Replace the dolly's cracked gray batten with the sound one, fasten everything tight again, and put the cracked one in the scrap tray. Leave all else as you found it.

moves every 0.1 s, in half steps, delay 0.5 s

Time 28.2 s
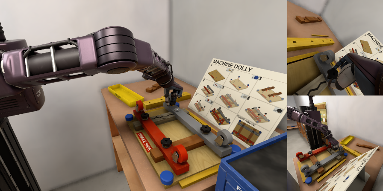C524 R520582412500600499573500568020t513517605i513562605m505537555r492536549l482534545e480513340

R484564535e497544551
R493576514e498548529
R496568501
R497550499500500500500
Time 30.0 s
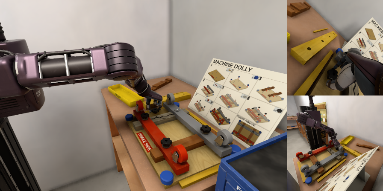C524 R504598426500600500593500536024t513515605i513565606m505538553r491536547l481535543e478523357

R509478421500492500500r500500502l500499502
R492492404500492500500l500500501
R461498402500492500500l500500501e495486401
R432498411498492501500
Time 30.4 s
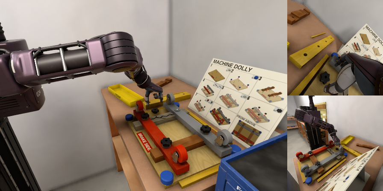C524 R504588425500600500592500539039t513504605i513575606m505537558r491535551l481534547e479516354

R416500424498492501500
R417502436498492501500
R434506453
R455510468500496500500
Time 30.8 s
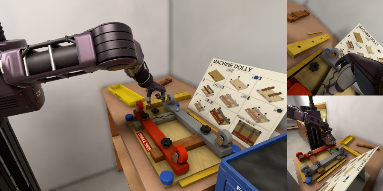C524 R506582412501600500590499543040t513504605i513575606m505537562r491534555l482533549e479511339

R477510485
hold
hold
hold
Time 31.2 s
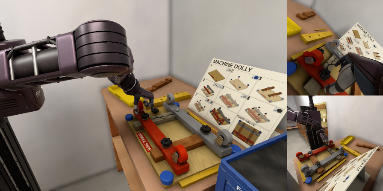C524 R492582397501600500588499548040t513504605i513575606m505537562r491534555l482533550e477510323

hold
hold
hold
R491504488e496496491
R483510474
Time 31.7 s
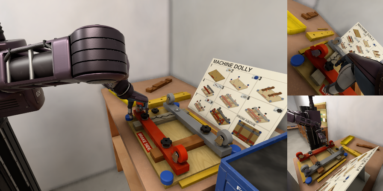C524 R487584392500600500587499550040t513504605i513575606m505537562r491534555l482533550e476512319

R480518471498498501500
R485522478
R491524493
R498522505
R510512515
R521506520
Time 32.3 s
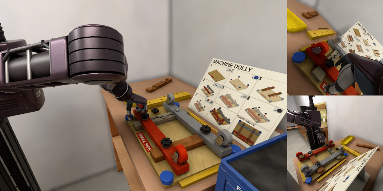C524 R485585389500600500587499550040t513504605i513575606m505537562r491534555l482533550e476511318

R525500525
R522498528i500502499
R514498535
R504498542i501504499e508498538
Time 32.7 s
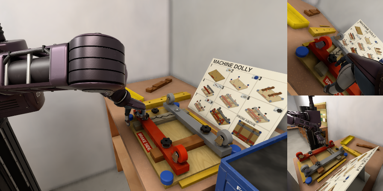C524 R484589388500600499586500550040t513504605i513575606m505537562r491534555l482533550e476514316

R487498544i502503500e509498544
R471498540e508498538
R451498524i503498501e506502526
R441500504i502496501e504506509
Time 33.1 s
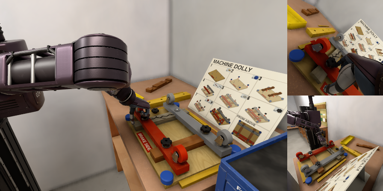C524 R488589391500600499587500550039t513504605i511572605m505537562r491534555l482533550e477515319

R448502467e496506480
R472502440i500495500e489504446
R521500438i499497500e484494429
R564500460e484506439
